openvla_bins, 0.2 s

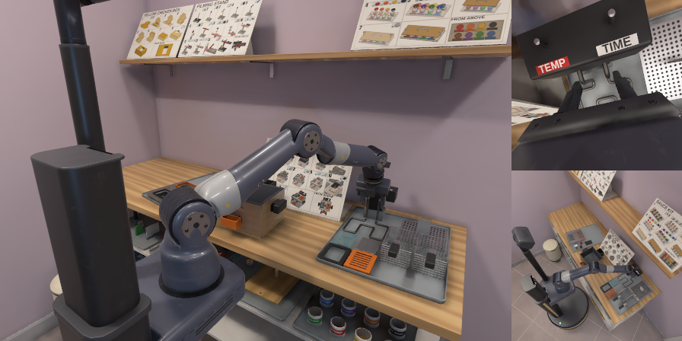R 451 126 1158, 23 76 61, 84 17 -52, 60. Base. Camera 563, 0 -95 -31

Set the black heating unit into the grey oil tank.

128 129 128 128 128 128 138 128 128 128
